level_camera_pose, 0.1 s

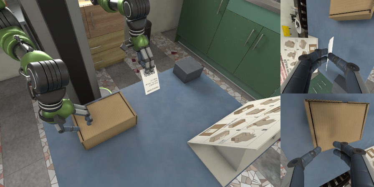R -193 513 283, 35 93 13, 79 -37 49, 30, tips 0 -24 145, 12 23 146, -12 23 146. L 47 448 510, 36 74 -57, -37 68 63, 0, tips 0 8 144, 12 -5 146, -12 -4 146. Base. Camera 640, 2 77 64, 100 -3 0
R452628321535593513579463549030t500500500i500500500m500500500 L512612378536574443463568563000t500500500i500500500m500500500 B500500500

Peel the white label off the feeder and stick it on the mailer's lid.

L495612368538568437465573558000t500493497i500508496m500509495
